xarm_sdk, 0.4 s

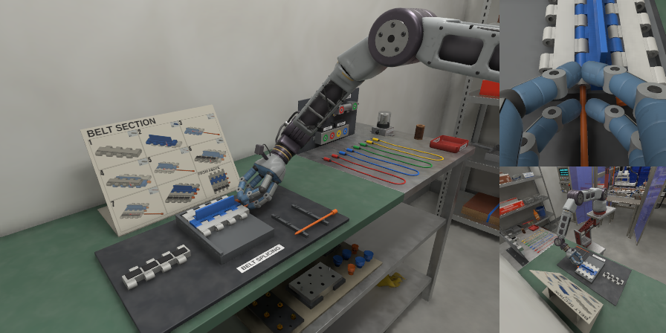R 487 -645 62, 79 15 -59, 18 -98 0, 0, tips 18 -7 146, 18 6 146, -18 9 147, -18 -9 147. Base. Camera 841 39 490, -44 -81 -39, -87 49 -3
arm.set_servo_cartesian([486.9, -644.6, 61.6, 180.0, -53.6, 10.4])
arm.set_gripper_position(0)
arm.move_thumb(18.4, -7.0, 145.8)
arm.move_index(18.4, 6.2, 145.7)
arm.move_middle(-18.4, 9.2, 146.7)
arm.move_ring(-18.4, -8.9, 146.6)
base.move(0.0, 0.0, 0.0)

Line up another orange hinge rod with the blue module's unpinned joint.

arm.set_servo_cartesian([486.8, -644.6, 61.6, 180.0, -53.6, 10.4])
arm.set_gripper_position(101)
arm.move_thumb(18.4, -14.9, 146.6)
arm.move_index(18.4, 14.9, 146.7)
arm.move_middle(-18.4, 16.0, 146.5)
arm.move_ring(-18.4, -16.8, 146.3)
